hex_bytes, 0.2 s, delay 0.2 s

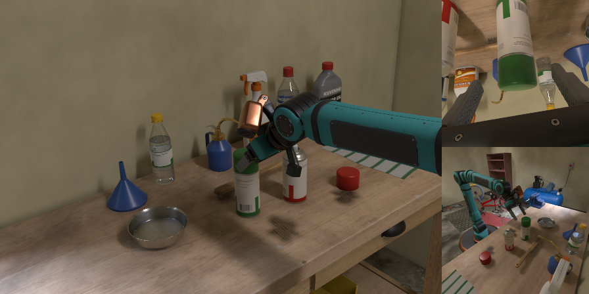R 56 529 1043, -36 70 61, -81 9 -58, 93. Camera 707, -3 43 90, 100 6 0

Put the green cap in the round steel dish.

8077FE8AF8008008002EB
